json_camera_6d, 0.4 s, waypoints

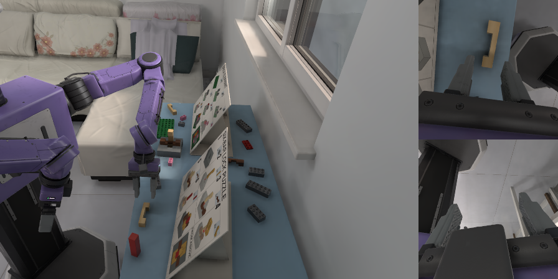R -447 201 793, -39 79 46, 32 59 -74, 94. L -216 182 970, -5 94 33, -100 -5 0, 44. Base. Camera 822, 7 -80 -60
{"right": {"position": [-0.447, 0.201, 0.793], "rotation": [0.864, 0.145, 0.482, 0.316, 0.590, -0.743], "gripper": 0.094}, "left": {"position": [-0.216, 0.182, 0.970], "rotation": [-0.017, 0.330, -0.944, -0.999, -0.053, -0.001], "gripper": 0.044}, "base": [0.000, 0.000, 0.000]}

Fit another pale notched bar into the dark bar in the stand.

{"right": {"position": [-0.447, 0.201, 0.793], "rotation": [0.864, 0.146, 0.482, 0.315, 0.591, -0.743], "gripper": 0.094}, "left": {"position": [-0.220, 0.231, 1.004], "rotation": [-0.014, 0.342, -0.940, -0.997, -0.073, -0.012], "gripper": 0.044}, "base": [0.000, 0.000, 0.000]}
